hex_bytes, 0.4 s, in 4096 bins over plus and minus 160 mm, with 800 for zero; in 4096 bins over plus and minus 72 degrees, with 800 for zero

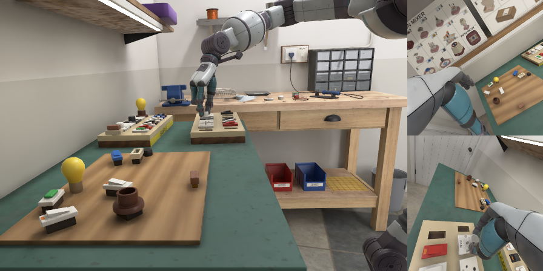R -5 159 995, -1 100 0, -56 -1 -83, 10, tips 21 36 153, 24 78 155, 9 55 80. L 5 -152 419, 0 100 0, 100 0 -7, 119, tips 22 14 152, 30 -130 154, 6 -130 154. Base. Camera 261, -1 24 97, 100 4 0

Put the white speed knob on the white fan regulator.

8137D88438078027F3FFF81280B7FD80080080080080C7F4800800800800800800000800800800800800800800800800800800800
